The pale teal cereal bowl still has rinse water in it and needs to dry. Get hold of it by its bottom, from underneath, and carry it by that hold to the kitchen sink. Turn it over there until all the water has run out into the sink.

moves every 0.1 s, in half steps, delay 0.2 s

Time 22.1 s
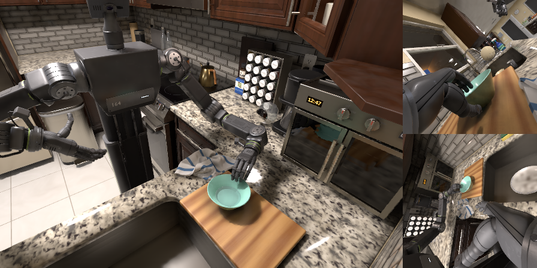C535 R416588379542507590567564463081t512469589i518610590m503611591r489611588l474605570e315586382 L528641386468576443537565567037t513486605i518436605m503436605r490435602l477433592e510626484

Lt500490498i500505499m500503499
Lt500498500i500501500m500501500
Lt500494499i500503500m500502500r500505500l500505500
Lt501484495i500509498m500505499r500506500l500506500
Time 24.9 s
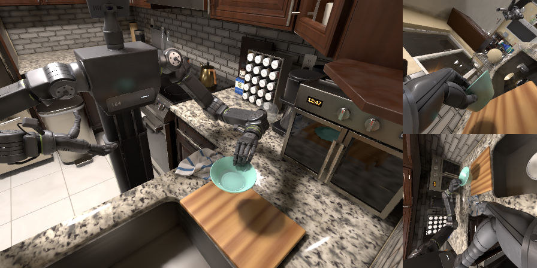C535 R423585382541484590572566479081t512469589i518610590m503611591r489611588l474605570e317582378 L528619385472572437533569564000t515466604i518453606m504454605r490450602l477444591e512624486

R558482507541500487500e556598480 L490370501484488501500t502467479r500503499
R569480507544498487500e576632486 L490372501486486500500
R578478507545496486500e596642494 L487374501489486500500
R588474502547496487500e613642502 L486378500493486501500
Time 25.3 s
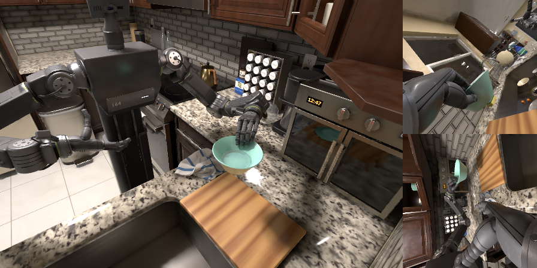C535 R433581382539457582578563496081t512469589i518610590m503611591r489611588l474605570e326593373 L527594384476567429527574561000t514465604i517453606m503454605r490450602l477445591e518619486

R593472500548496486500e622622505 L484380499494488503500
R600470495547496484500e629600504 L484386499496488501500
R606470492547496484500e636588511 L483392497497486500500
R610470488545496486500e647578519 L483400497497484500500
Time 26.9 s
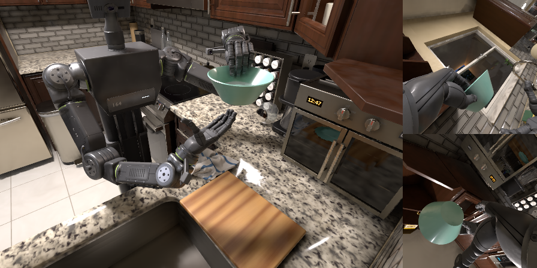C535 R505564367504401511588508546081t512469589i518610590m503611591r489611588l474605570e413623385 L517543380501565424506576565000t514465604i517453606m503454605r490450602l478445591e531594470

R538492490513500496500 L487488499
R518494499507500499500
R506496500
hold
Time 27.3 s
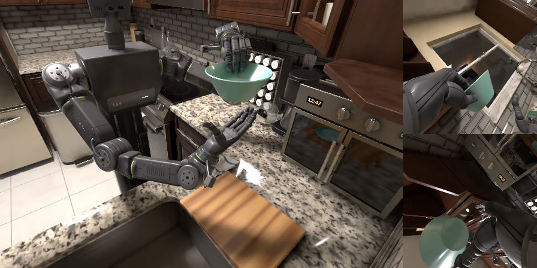C535 R516563364500400501588500547081t512469589i518610590m503611591r489611588l474605570e425613385 L515541379504565424503576565000t514466604i517454606m504454605r490450602l478444591e531592467

hold
hold
hold
hold
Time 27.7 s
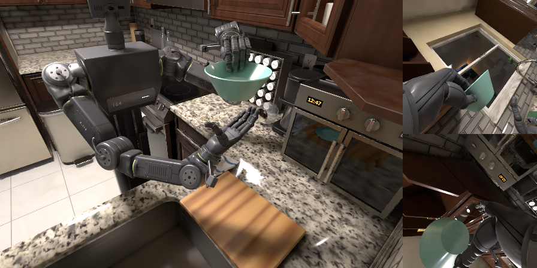C535 R517563364500400500588500547081t512469589i518610590m503611591r489611588l474605570e426612385 L515541379504565424503576565000t514466604i517454606m504454605r490450602l478444591e531591466

hold
R492496500 L492496500
hold
hold
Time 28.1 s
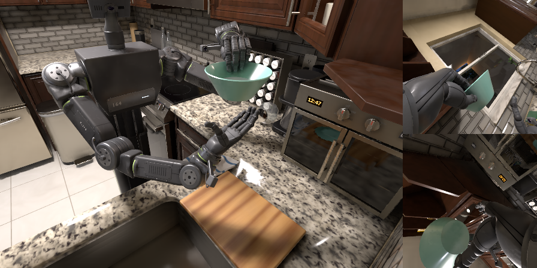C535 R517563364500400500588500547081t512469589i518610590m503611591r489611588l474605570e426612385 L515541379504565424503576565000t514466604i517454606m504454605r490450602l478444591e531591467

hold
Lt499467480i498523488
hold
hold
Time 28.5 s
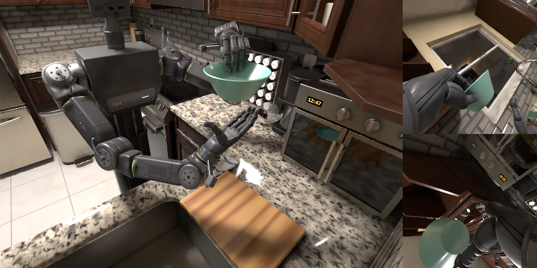C535 R516562364500400500588500547081t512469589i518610590m503611591r489611588l474605570e426612385 L514541379504565424503576565000t514466604i517454606m504454605r490450602l478444591e531591466

R494490503t500505504i500494505m500495504r500495504l501496505
R494480503
R494466503499500499500m500495504r500495504
R496456501t500502502
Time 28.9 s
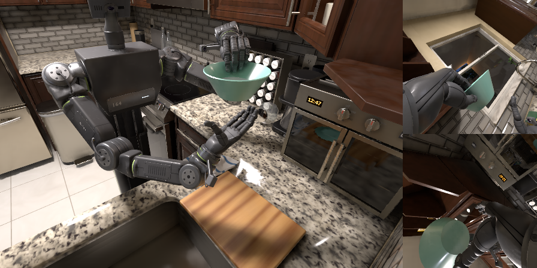C535 R516561364500400500588500547081t512472592i518606593m503607594r489608591l475602574e426612385 L514541379504565424503576565000t514466604i518454606m504454605r490450602l478444591e531591466

R496450501
R496448501499500499500t500499499i500498500
R494450503t500503502i500496502m500497501
R494456503t501500500i500499500m501500500
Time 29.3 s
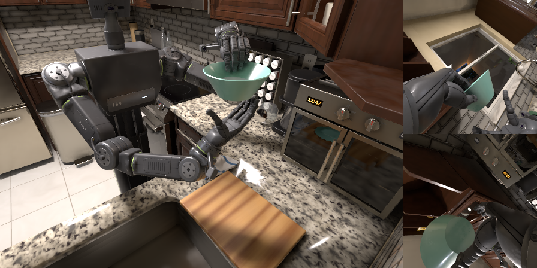C535 R516554364500400501588500547081t512474594i518604595m503605595r489605592l475601575e426610384 L514541379504565424503576565000t514466604i518454606m504454605r490450602l478444591e531591466

R494466503499500499500t500504502i500498501m500499500
R496478501t500499500i500502499m500501500
R496486501i500502499
hold
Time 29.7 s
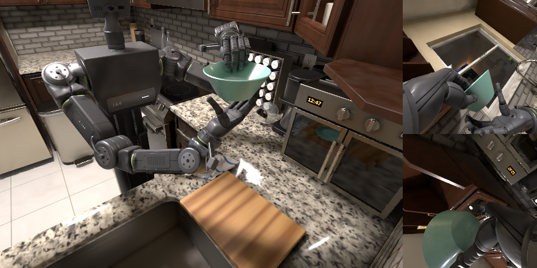C535 R516548364499400502588500547081t513476595i518601596m504604596r489605592l475601575e427609383 L514541379504565424503576565000t514466604i518454606m504454605r490450602l478444591e531591466

hold
Rt500502501i500498502m500497502r500497502l501497503
Rt500505503i500496503m500495504r500495504l501495504
Ri500495504l501495504 Lt498468480m500508496r500504499l500502500
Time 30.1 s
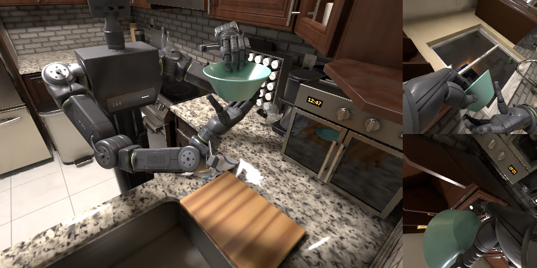C535 R516547364499400502588500547081t513474595i518604595m503604596r489605592l475601575e427608383 L514541379504565424503576565000t514466604i518454606m504454605r490450602l478444591e531591466

Ri500494503m500495503r500495503l500496504
Rt500502501i500494503m500495503r500494503l500496504
Rt500502501i500495503m500495503r500495503l500495504
Rt500502501m500495503r500496503
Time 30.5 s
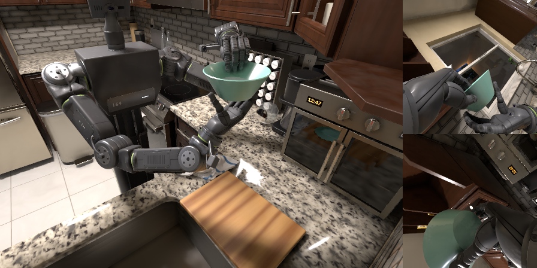C535 R516547364499400502588500547081t513479598i518597599m503598600r490599597l476596580e427608383 L514541379504565424503576565000t513466604i518454606m503454605r489450602l478444592e531591466

Rt500503502i500497502m500495503r500496503l500494504 Lr501505498
Rt500503502i500496503m500495503r500495503
Rt500504502i500495503m500495502r500494502
Rt500505503i500495503m500494501r500494501l500498501
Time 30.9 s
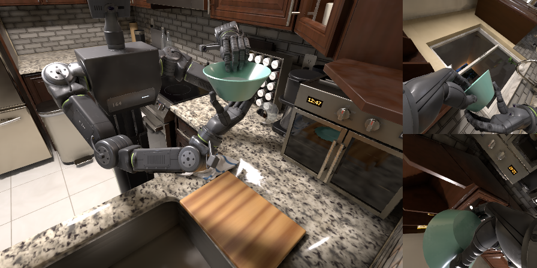C535 R516547364499400502588500547081t513482599i517593602m504592604r490594600l476589585e427608383 L514541379504565424503576565000t513466604i518454606m503454605r489450602l478444592e531591466

Rt500506503i500499500m500499500r500495500l500498501
Rt500505503r500494500l500499501 L496498501
Rt500506502i500497501m500498500r500497500l500498502
Rt500513503i500491503m500494501
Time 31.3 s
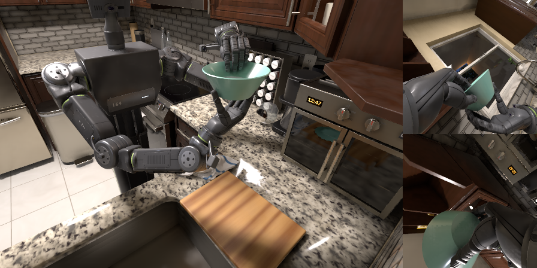C535 R516547364499400502588500547081t513487602i518591603m504590605r490586602l476586587e427608383 L514541379504564424503576565000t513466604i518454606m503454605r490450602l478444592e531591466

Rt500522504i500486504m500491501r500496501
Rt500524504i500486504
Rt500525504i500483504m500488500r500496501l500498501
Rt499526504l501497502
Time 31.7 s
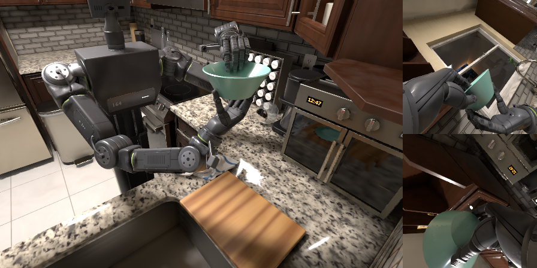C535 R516547364499400502588500547081t513488603i518589604m504588605r490584602l476584588e427608383 L514541379504564424503576564000t513466604i518454606m503454605r490450602l478444592e531591466

hold
hold
L496498501t498483492i499512495m501504498r500502499l500501500
Lt501500500i500501500m500501500r500501500l501500500
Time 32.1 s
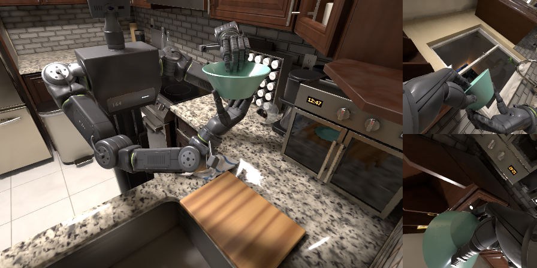C535 R516547364499400502588500547081t513488603i518588605m504587605r490583602l477580590e427608383 L514541379504564424503576564000t513466604i518454606m503454605r490450602l478444592e531592466

Lt500501500i500499500m500499500r500499500l500499500
Lt500501500i499498500m500498500r500498500l500498500
Lt499501500i500498500m500497500r500497500l499497500
Lt499502500i500497500m500497500r500497500l500496500
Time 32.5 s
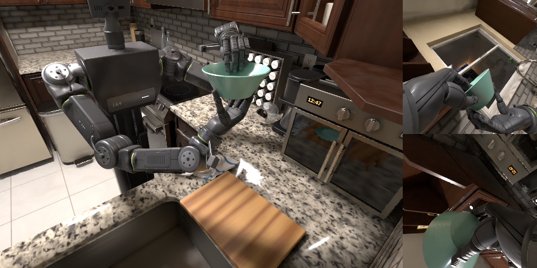C535 R516547364499400502588500547081t512488603i518588605m504587605r490583602l477579590e427608383 L514541379504564423503577564003t514469604i518453606m503453606r490449602l478444592e531592466

Lt499508500i500492500m500492500r500492500l499492500
Lt499509499i500493499r500494500l499494500
Lt499507500m500495500r500497500l499497500
Rt501527505i499486503 Lt500502500r500502500l500502500
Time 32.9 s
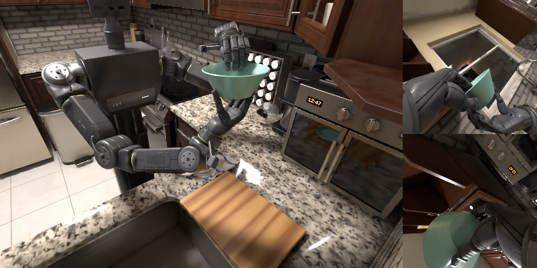C535 R516547364499400502588500547081t512488603i518588605m504587605r490583602l477579590e427608383 L514541379504564423503577564016t513475604i518446606m503446606r490442602l477436592e531592466

Ll500503500
Li499500500l500504500
L496496504t500505500i499494500m500494499r500495500l500497500
L494490511t500511500i500489500m500489499r500489500l500490500
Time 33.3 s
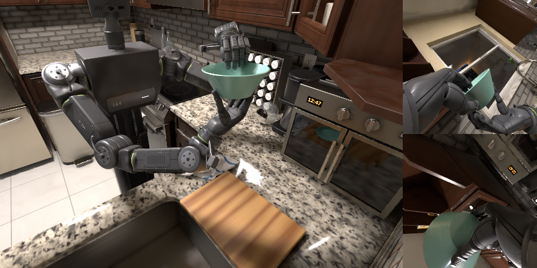C535 R516547364499400502588500547081t513488603i517588605m503587605r490583602l477579590e427608383 L514541379504564423503577564020t513477604i518444605m503444606r490444602l477438592e531592466

L494480523t500512500i500488500m500488500r500489500l500492500
Rt500526505m500490501 L492468537r500492500l500495500e513474518
R493498499500502500500 L489460545e520460531
R487500493500504500500 L485456547503500500500e524448541
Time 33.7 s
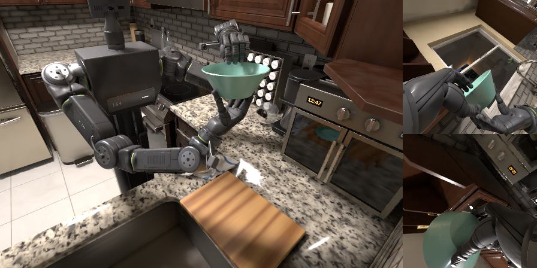C535 R516547364499400502588500547081t513488603i517588605m503587605r489583602l477579590e427608383 L514538382504564423503577564043t513488604i518432605m503432605r490432602l477430592e532590468

R476508482500510503500 L478466531504502501500e520446534
R462516468499518504500e462524482 L467482502507504504500e511456508
R443526449499526507500 L455504466510508507500e500474475
R428534434499534507500t499525504e439550490 L446520435513510510500
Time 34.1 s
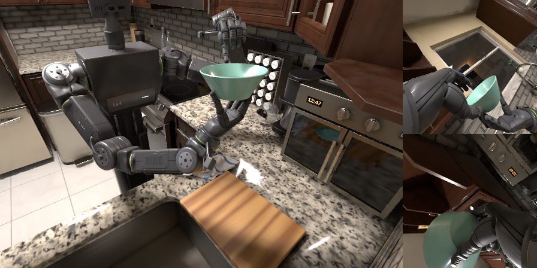C535 R514549362501400502591501542081t513488603i517588605m503587605r489583602l477579590e424611382 L512533388503566425503575566046t513490604i518431605m503431605r490431602l477429592e535581473

R416540423499540507500e441558512 L439532417516510513500
R413544420497542508500e448558524 L433536411516512513500
R411544420497544508500 L433538411517512511500
R411546420499544510500 L433540411517512511500
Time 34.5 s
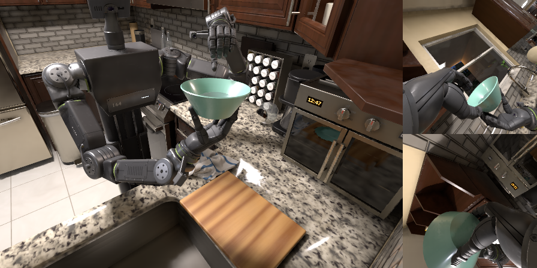C535 R503555351505400502597506525081t512488603i517588605m503587605r489583602l477579590e416618381 L503537378496571430502570571046t513490604i518431605m503431605r490431602l477429592e534580466

R411544420499544507500 L433540408516510510500
R412544418499544507500 L432540407514510511500
R412544418499544507500 L432540407514510511500
R413544420500544508500 L433540408516512513500
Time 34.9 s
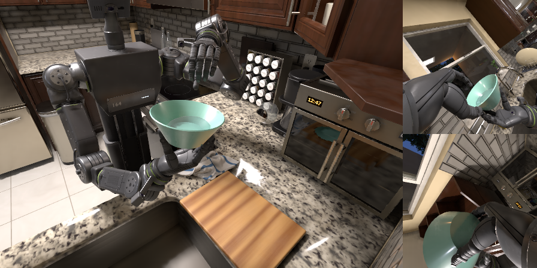C535 R487564336512401501599512497081t512488603i517588605m503587605r489583602l477579590e403627384 L491545361486578439503562578046t513490604i518431605m503431605r490431602l477429592e526579449

R416542423499542510500 L437538413516512513500
R422540428499540507500 L440536418514510511500
R430534437499536507500 L447532428511508508500e463484455
R442530448499530504500 L456528439510506507500e472478466
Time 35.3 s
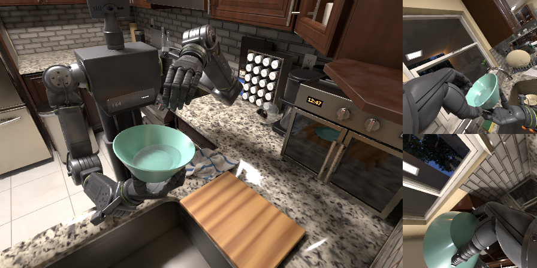C535 R473572322518402498594518472081t512488603i517588605m503587605r489583602l477579590e395631386 L480551345476582448504554584046t513490604i518431605m503431605r490431602l477429592e518579437

R456520462499522504500 L467520456507504507500e479482476
R470512476500516503500 L479512470504504504500
R483506486 L487506485
R493500496 L494502494
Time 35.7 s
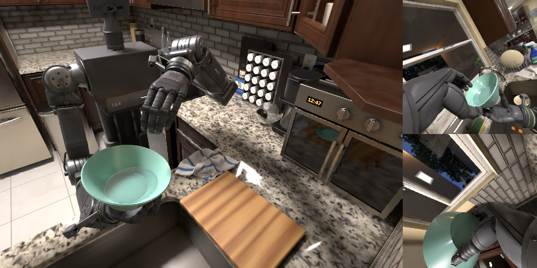C535 R465576315520402496589520459081t512488603i517588605m503587605r489583602l477579590e393632387 L473555337472584454505550587046t513490604i518431605m503431605r490431602l477429592e514576432

L497500500499500501500
hold
hold
L500498506500500500500
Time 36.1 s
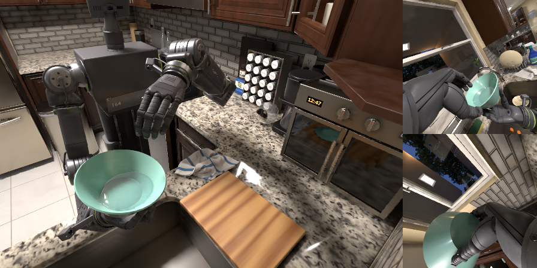C535 R463577313521402495588521457081t512488603i517588605m503587605r489583602l477579590e392632387 L472556335471584454506550587046t513490604i518431605m503431605r490431602l477429592e512575431

hold
R500494506
R503494506 L499498504
hold
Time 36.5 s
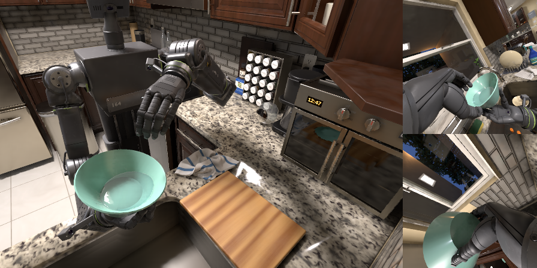C535 R463577313521402495588521457081t512488603i517588605m503587605r489583602l477579590e392632387 L472556335471584454506549587046t513490604i518431605m503431605r490431602l477429592e512575431

hold
hold
hold
hold
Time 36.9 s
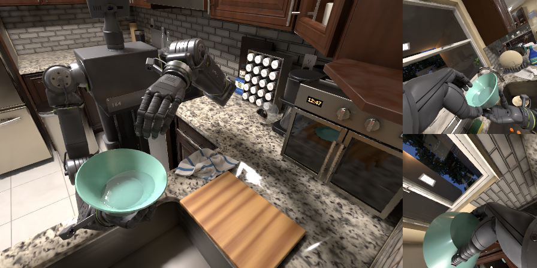C535 R464577313521402495588521457081t512488603i517588605m503587605r489583602l477579590e393632387 L472556335471584454506549587046t513490604i518431605m503431605r490431602l477429592e512575431

hold
hold
Rt500524505i500487503m501489501
hold
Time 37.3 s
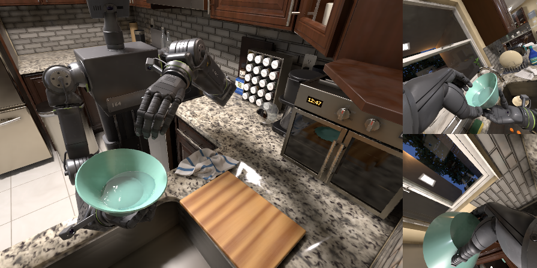C535 R464577313521402495588521457081t512488603i517588605m503587605r489583602l477579590e393632387 L472556335471584454506549587046t513490604i518431605m503431605r490431602l477429592e512575431

L499504501
L494512497
L490522493499500501500
L484534487
